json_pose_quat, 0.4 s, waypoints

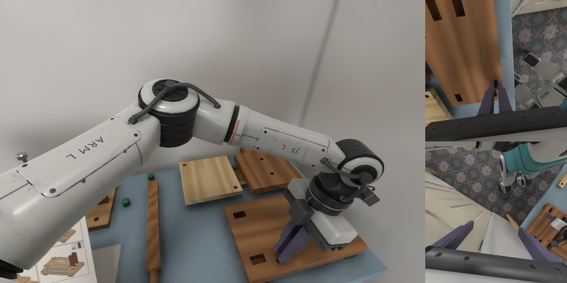R 290 -335 377, 0 0 -100, 42 91 0, 128. L 419 5 79, -18 20 -96, -75 -66 0, 10. Base. Camera 148 41 531, 73 38 -56, 47 -89 0
{"right": {"position": [0.290, -0.335, 0.377], "rotation": [0.002, 0.216, 0.976, -0.001], "gripper": 0.128}, "left": {"position": [0.419, 0.005, 0.079], "rotation": [0.054, -0.903, 0.408, 0.122], "gripper": 0.010}, "base": [0.000, 0.000, 0.000]}

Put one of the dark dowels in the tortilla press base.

{"right": {"position": [0.290, -0.334, 0.377], "rotation": [0.000, 0.215, 0.977, -0.002]}, "left": {"position": [0.418, 0.006, 0.059], "rotation": [0.057, -0.905, 0.404, 0.119], "gripper": 0.000}, "base": [-0.001, 0.000, 0.000]}
